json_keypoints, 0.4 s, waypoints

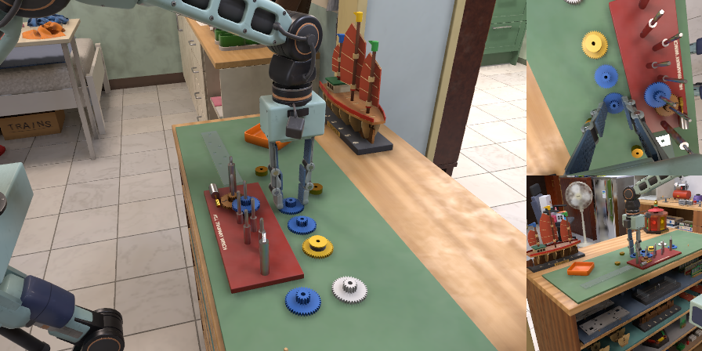R 586 -65 39, 0 -1 -100, -100 0 0, 34. Base. Camera 378 -682 465, 21 83 -51, 97 -26 -2
{"arm": {"points": [586.0, -63.9, 158.8, 612.6, -64.9, 38.7, 558.4, -65.1, 39.0]}, "base": [0.0, 0.0, 0.000]}

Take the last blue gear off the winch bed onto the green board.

{"arm": {"points": [581.2, -64.9, 206.9, 607.8, -65.8, 86.8, 553.5, -65.9, 87.0]}, "base": [-0.2, 0.0, 0.000]}
